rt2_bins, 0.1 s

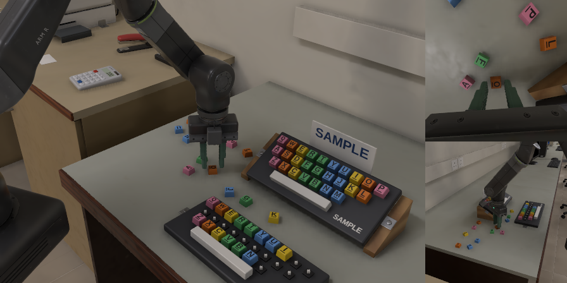R 468 -320 29, 0 0 -100, 45 -90 0, 30. Base. Camera -381 -640 654, 79 30 -53, 35 -94 0

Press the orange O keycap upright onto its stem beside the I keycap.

0 128 128 124 128 128 128 185 128 128 128
